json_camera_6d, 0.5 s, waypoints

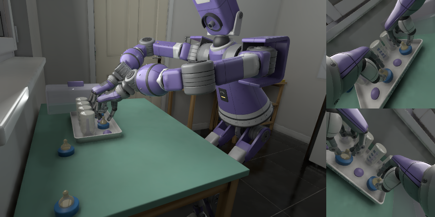R -316 -4 951, -22 93 30, -80 0 -60, 22, tips 15 29 124, 23 65 125, 6 66 125, -10 40 66. L -254 37 839, -24 92 32, 97 24 5, 22, tips 15 -28 125, 24 -66 126, 7 -66 126, -10 -40 66. Base. Camera 1142, 7 -95 -30
{"right": {"position": [-0.316, -0.004, 0.951], "rotation": [0.554, 0.371, -0.745, -0.803, 0.000, -0.596], "gripper": 0.022, "thumb": [0.015, 0.029, 0.124], "index": [0.023, 0.065, 0.125], "middle": [0.006, 0.066, 0.125], "ring": [-0.010, 0.040, 0.066]}, "left": {"position": [-0.254, 0.037, 0.839], "rotation": [0.029, -0.321, 0.947, 0.970, 0.239, 0.052], "gripper": 0.022, "thumb": [0.015, -0.028, 0.125], "index": [0.024, -0.066, 0.126], "middle": [0.007, -0.066, 0.126], "ring": [-0.010, -0.040, 0.066]}, "base": [0.000, 0.000, 0.000]}

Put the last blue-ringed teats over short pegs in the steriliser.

{"right": {"position": [-0.311, -0.038, 0.935], "rotation": [0.554, 0.371, -0.745, -0.803, 0.001, -0.597], "gripper": 0.025, "thumb": [0.015, 0.027, 0.124], "index": [0.023, 0.067, 0.125], "middle": [0.006, 0.068, 0.125], "ring": [-0.010, 0.040, 0.066]}, "left": {"position": [-0.245, 0.010, 0.817], "rotation": [0.029, -0.321, 0.947, 0.970, 0.239, 0.052], "gripper": 0.026, "thumb": [0.015, -0.026, 0.125], "index": [0.023, -0.068, 0.126], "middle": [0.007, -0.068, 0.126], "ring": [-0.010, -0.040, 0.066]}, "base": [-0.001, 0.000, 0.000]}
